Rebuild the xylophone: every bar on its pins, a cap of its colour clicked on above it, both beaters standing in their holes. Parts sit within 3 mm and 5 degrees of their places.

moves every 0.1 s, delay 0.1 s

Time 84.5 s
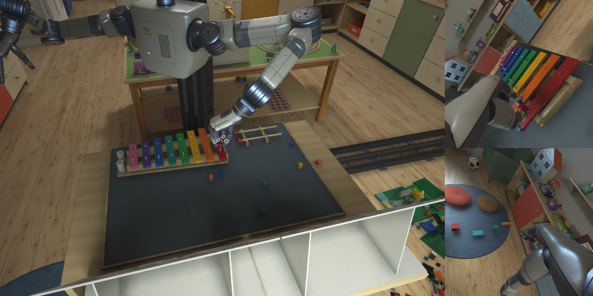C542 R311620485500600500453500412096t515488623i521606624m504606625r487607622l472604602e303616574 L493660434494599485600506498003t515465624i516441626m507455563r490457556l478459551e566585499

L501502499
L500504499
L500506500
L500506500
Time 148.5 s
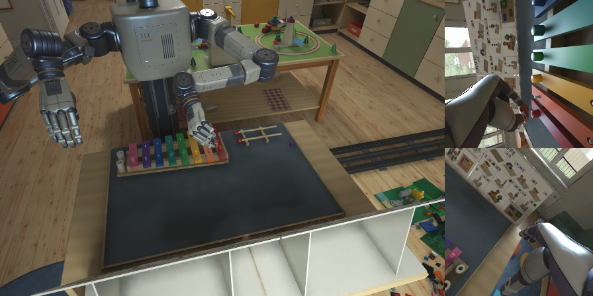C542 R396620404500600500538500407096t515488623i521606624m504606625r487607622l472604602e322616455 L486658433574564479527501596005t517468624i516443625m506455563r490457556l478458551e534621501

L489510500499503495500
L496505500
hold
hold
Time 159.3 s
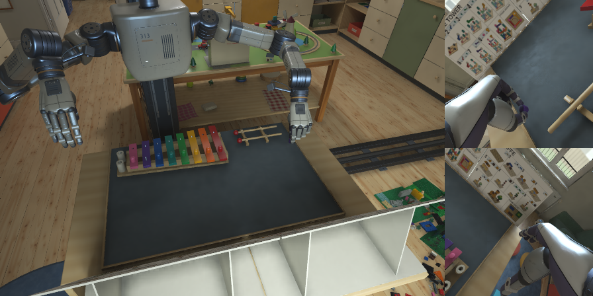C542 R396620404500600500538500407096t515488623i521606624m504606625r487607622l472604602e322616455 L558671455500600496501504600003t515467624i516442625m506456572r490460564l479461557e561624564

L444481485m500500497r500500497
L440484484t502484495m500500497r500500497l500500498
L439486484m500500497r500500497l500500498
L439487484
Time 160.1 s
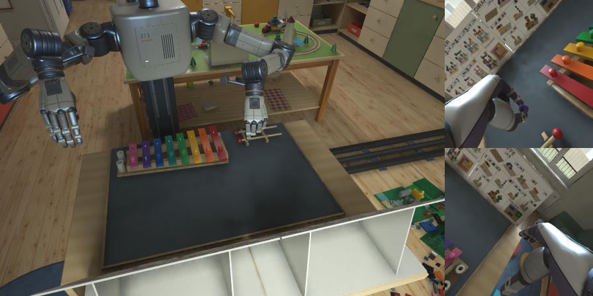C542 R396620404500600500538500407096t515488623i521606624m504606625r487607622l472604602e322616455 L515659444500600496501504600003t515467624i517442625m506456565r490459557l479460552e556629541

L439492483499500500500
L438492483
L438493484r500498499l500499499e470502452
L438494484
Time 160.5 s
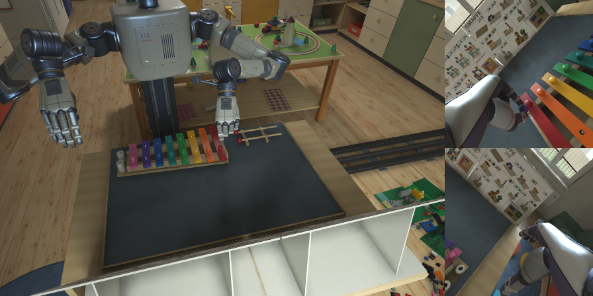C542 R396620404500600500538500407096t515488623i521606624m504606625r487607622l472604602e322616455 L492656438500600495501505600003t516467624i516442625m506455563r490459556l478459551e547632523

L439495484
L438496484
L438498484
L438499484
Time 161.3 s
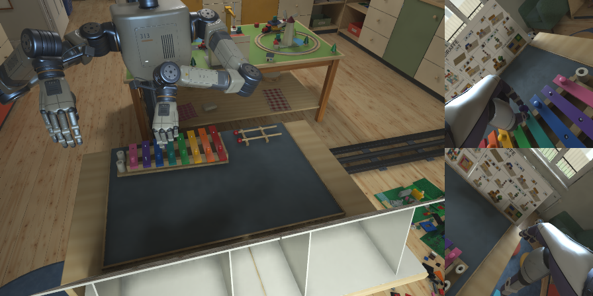C542 R396620404500600500538500407096t515488623i521606624m504606625r487607622l472604602e322616455 L444654426500600495501505600003t516467624i516442625m506455563r490457556l478458550e515632492

L471517493
L487513496
hold
hold
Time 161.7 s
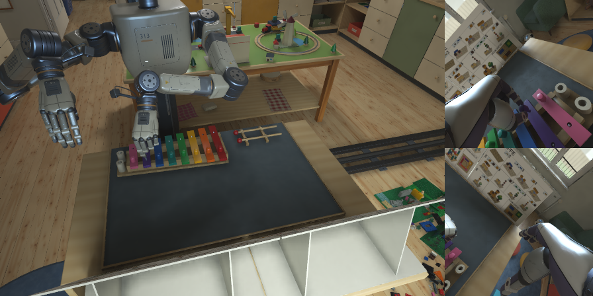C542 R396620404500600500538500407096t515488623i521606624m504606625r487607622l472604602e322616455 L431660423500600495501505600003t516467624i516442625m506455563r490457556l478458550e504633488

hold
hold
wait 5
L500500500503500500500
L500500500505500500500
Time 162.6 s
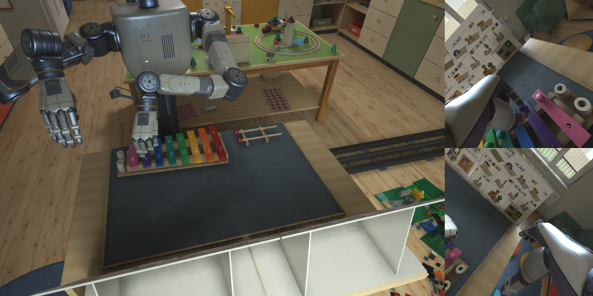C542 R396620404500600500538500407096t515488623i521606624m504606625r487607622l472604602e322616455 L431660423500600494501506600003t516467624i516442625m506455563r490457556l478458550e504633488

L500500499507500500500
L500501499507500500500
L501502499505500500500
L500504500
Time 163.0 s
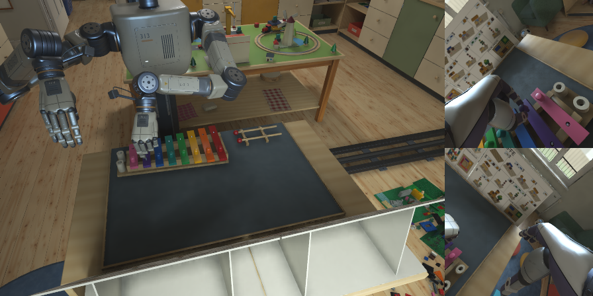C542 R396620404500600500538500407096t515488623i521606624m504606625r487607622l472604602e322616455 L431660423500600502501498600003t516467624i516442625m506455563r490457556l478458550e502632487

L500506500
L500507500
L500506500
L500506500
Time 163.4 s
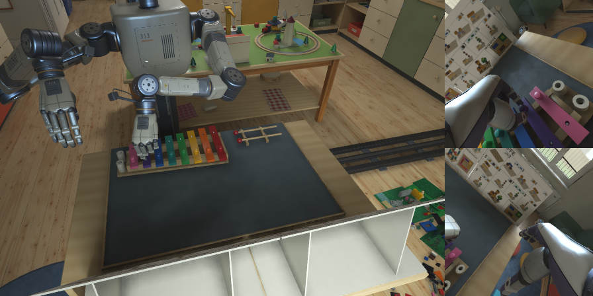C542 R396620404500600500538500407096t515488623i521606624m504606625r487607622l472604602e322616455 L431662423500600504501496600003t516467624i516442625m506455563r490457556l478458550e502633487

L500504500
Lt503483494i502514495
hold
hold
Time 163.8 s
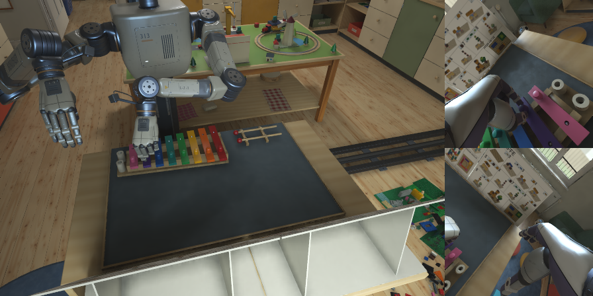C542 R396620404500600500538500407096t515488623i521606624m504606625r487607622l472604602e322616455 L431663423500600504501496600003t516467624i516442625m506455563r490457556l478458550e502634487

Lt501491497i501508497
Lt499500500i500501500
Lt500502500i500498500
Lt500504500i500497500
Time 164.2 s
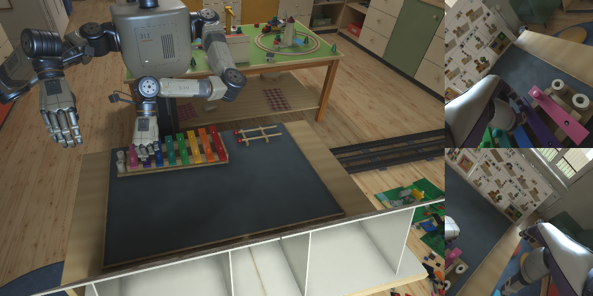C542 R396620404500600500538500407096t515488623i521606624m504606625r487607622l472604602e322616455 L431663423500600504501496600004t516467624i516441625m506455563r490457556l478458550e502634487

Lt500506500i500494500m500500502r500501502l500501501
Lt499506500i499493500m500502504r500502504l500501503
Lt499502500i499495500m500503506r500503505l501502506
Lm500500505r500501506l501501504
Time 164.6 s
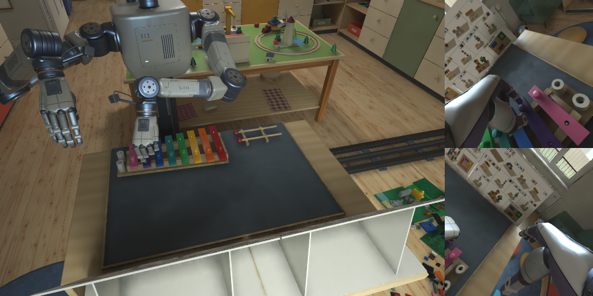C542 R396620404500600500538500407096t515488623i521606624m504606625r487607622l472604602e322616455 L432663423500600504501496600013t516473624i516436625m506456565r490458557l478459552e502634487

L500498500m500500504
L500495500r500499503l500500502
L500492500m500500502r500500502
L500490500m500500502r500500502
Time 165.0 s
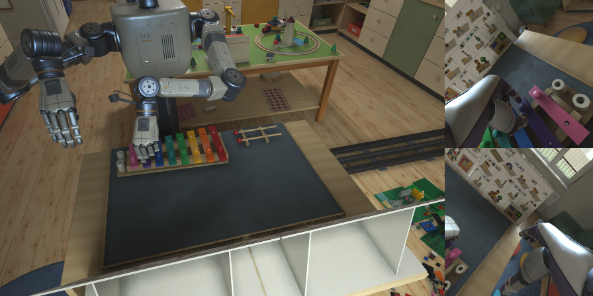C542 R396620404500600500538500407096t515488623i521606624m504606625r487607622l472604602e322616455 L432663423500600504501496600013t515473624i515433625m506457570r490459563l478460556e502634487

L500490503499500500500m500500502l500500502
L500492510496500500500m500500502r500501501
L501496515493500500500m500500502r500501501
L501499516492500500500m500499502
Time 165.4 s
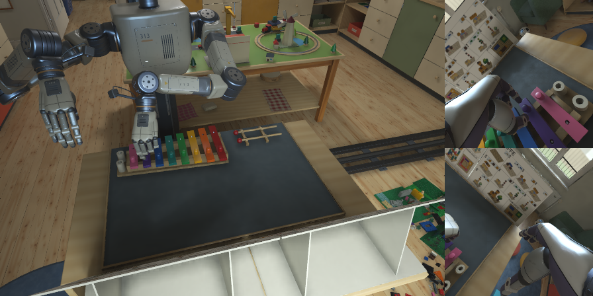C542 R396620404500600500538500407096t515488623i521606624m504606625r487607622l472604602e322616455 L432659424500600502501498600013t515473624i515433625m506457572r490459565l478460559e502633487

L501502512494500500500l501501501
L500504506
L500506502
L500508500
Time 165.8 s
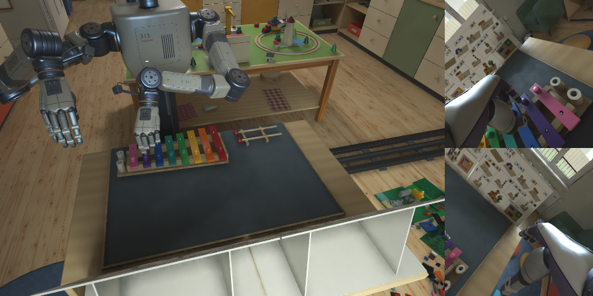C542 R396620404500600500538500407096t515488623i521606624m504606625r487607622l472604602e322616455 L432659429500600494501506600013t515473624i515433625m506457574r490460566l479461560e506635489

L501511501e503502502
L501515501
L501516501502500500500
L501516501
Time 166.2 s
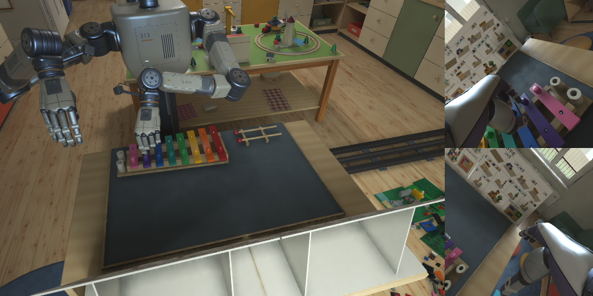C542 R396620405500600500538500407096t515488623i521606624m504606625r487607622l472604602e322616455 L432660429500600492502508600013t515473624i515433625m506456574r490460566l479461560e507635490

hold
hold
L501511500i501501501
L500507500
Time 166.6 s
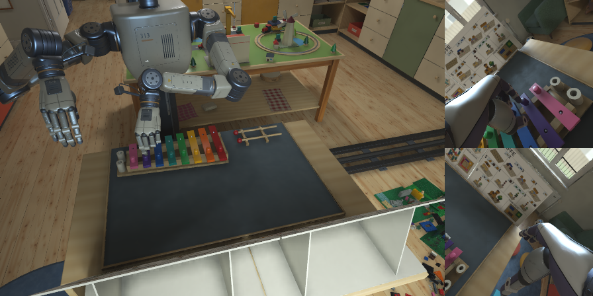C542 R396620405500600500538500407096t515488623i521606624m504606625r487607622l472604602e322616455 L432660429499600491501509600014t515473624i515433625m506456574r490460566l479461560e507636490

L500503499
L501498500
L507491503i500502501
L516484506501499500500
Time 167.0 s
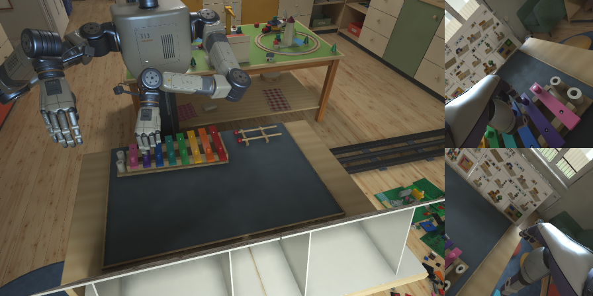C542 R396621404500600500538500407096t515488623i521606624m504606625r487607622l472604602e322616455 L432660429500600494501506600013t515473624i516433626m506456574r490460566l479461560e507635489

L532480512500497500500i499500500
L547482517500496500500
L556488521500495500500i500499499e546497525
L556494521500496500500e546498529
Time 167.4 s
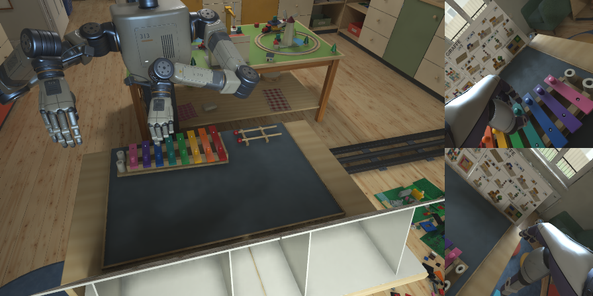C542 R396620404500600500538500407096t515488623i521606624m504606625r487607622l472604602e322616455 L445653433500600493498507600013t515473624i515434626m506456574r490460566l479461560e515633492

L544501517500497500500
L531506512500498500500
L516507506
L506504502500499500500
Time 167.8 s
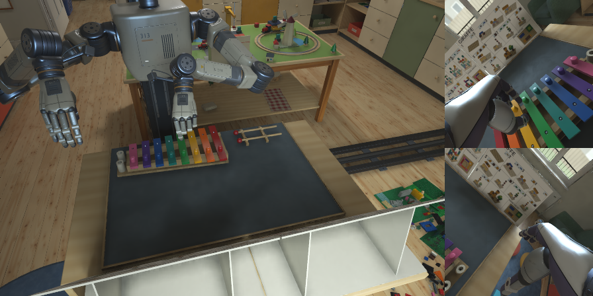C542 R396620404500600500538500407096t515488623i521606624m504606625r487607622l472604602e322616455 L461653439500600493494507600013t515473624i515434625m506456574r490460566l479461560e530634503

hold
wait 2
Lt500501501i500498501m500500501
Lt500509502i500488502m499499509
Lt500523502i501478502m498489532
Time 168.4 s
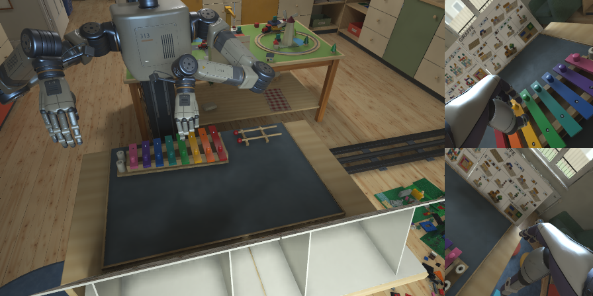C542 R396620404500600500538500407096t515488623i521606624m504606625r487607622l472604602e322616455 L462654440500600493493507600014t515473624i515433626m506456574r490460566l479461560e531635504

Lt500531500i505470499m497459547
Lt500530497i505473497m500446540
Li506483497m502452519
Li505492498m503473502
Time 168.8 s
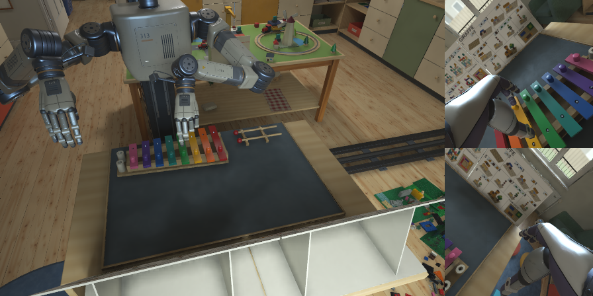C542 R396620404500600500538500407096t515488623i521606624m504606625r487607622l472604602e322616455 L462654440500600493493507600076t515503625i519402626m504422623r490460566l479461560e531635504

Lm501488499
hold
L503500501t500489501i500512501m500512500
L508501503m500511500
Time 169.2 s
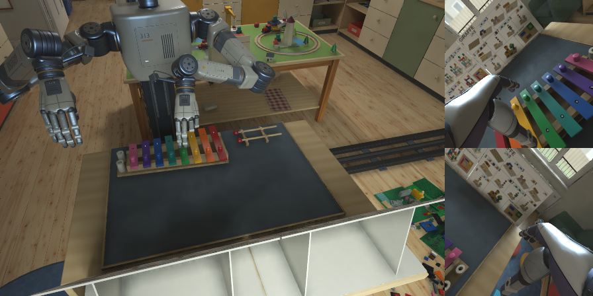C542 R396620404500600500538500407096t515488623i521606624m504606625r487607622l472604602e322616455 L462654440500600493493507600096t515512623i524395625m506395626r490460566l479461560e531635504

L513501504500499500500t500486501i500512500m500511500
L515502505t500488500i500510500m500512500
L518502506500498500500t500488500i500511500m500512500
L522503509501498500500t500488500i500511500m500512500
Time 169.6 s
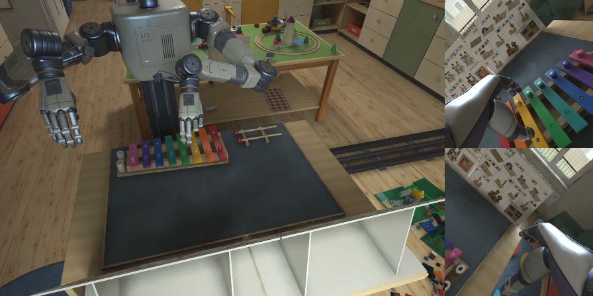C542 R396620404500600500538500407096t515488623i521606624m504606625r487607622l472604602e322616455 L466654441500600493492507599072t515497625i524410626m506409626r490460566l479461560e534635507

L526504510501498500500t500489500i500511500m500512500
L528504511501498500500t500490500i500512500m500512500
L528504510500498500500t500491500i500512500m500513500
L528504510500498500500t500491500i500506500m500506500e519496524
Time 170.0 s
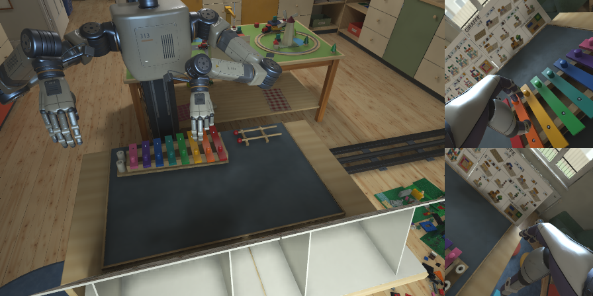C542 R396620404500600500538500407096t515488623i521606624m504606625r487607622l472604602e322616455 L475655444500600494490506599043t515483625i524425626m506425626r490460566l479461560e540635514

L528505510501497499500t500492500i500506500m500506500
L529504511t500497499i500504499m500503499
L529505511501498500500t500497500i500503500
L529505511500498500500t500495499i500503499m500503499l500500499
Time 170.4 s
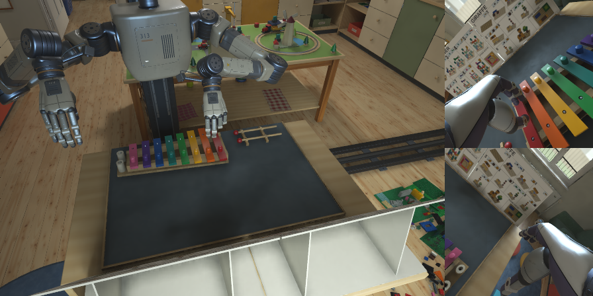C542 R396620404500600500538500407096t515488623i521606624m504606625r487607622l472604602e322616455 L486657448501600494487506599025t515474624i524434626m506434626r490460566l479461560e547634523

L529506510500497500500t500498500i500500501m500500501l500500499
L528506511t500495499i500503500m500502500r500500499
L529506510501497500500t500501500i500499500m500499500r500499500l500500501
L528506511l500500501
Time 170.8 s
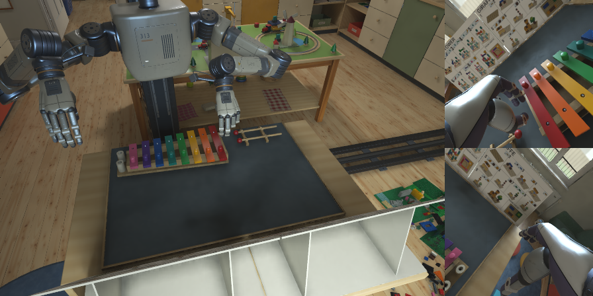C542 R396620404500600500538500407096t515488623i521606624m504606625r487607622l472604602e322616455 L497659452501600494483506598020t515470624i524435626m506435625r490460566l479461559e552634534

L529507510501498500500r500500501
L528507510500498500500
L528509510500497500500
L527510510
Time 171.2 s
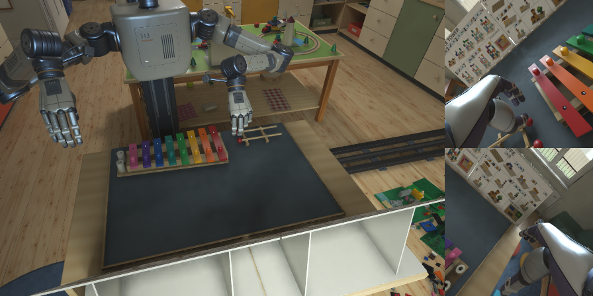C542 R396620404500600500538500407096t515488623i521606624m504606625r487607622l472604602e322616455 L507662456501600495481505598022t515471624i524435625m506435625r490460566l479461560e556632544

L526511510501498500500e507491525
L526511509501498500500
L522511508
L515511506500499500500
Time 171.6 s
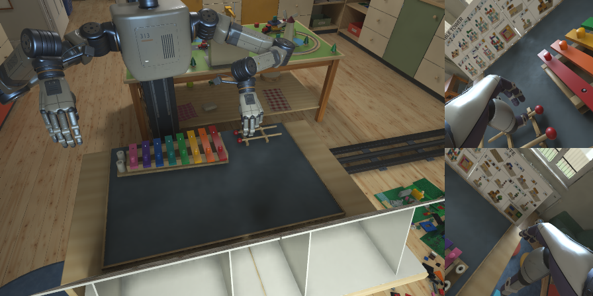C542 R396620404500600500538500407096t515488623i521606624m504606625r487607622l472604602e322616455 L518665460501600496478504597022t515471624i524435625m506435625r490460566l479461560e559629554

L510511504500499500500
L508511503
L506509502
hold
